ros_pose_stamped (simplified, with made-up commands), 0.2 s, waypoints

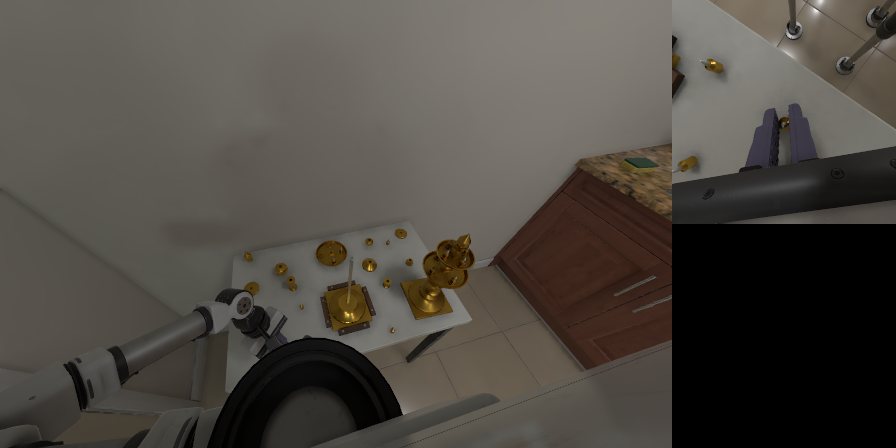R 441 84 37, -28 -32 -91, -73 68 -1, 12. Base. Head -14 48. Camera 247 -19 741, 65 -16 -74, -25 -97 0
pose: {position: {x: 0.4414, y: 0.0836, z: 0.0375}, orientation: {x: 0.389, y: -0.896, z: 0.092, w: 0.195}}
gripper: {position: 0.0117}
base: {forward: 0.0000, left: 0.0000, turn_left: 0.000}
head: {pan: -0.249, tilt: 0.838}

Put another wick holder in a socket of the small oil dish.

pose: {position: {x: 0.4666, y: 0.0907, z: 0.0656}, orientation: {x: 0.357, y: -0.909, z: 0.084, w: 0.200}}
gripper: {position: 0.0005}
base: {forward: -0.0001, left: -0.0003, turn_left: 0.000}
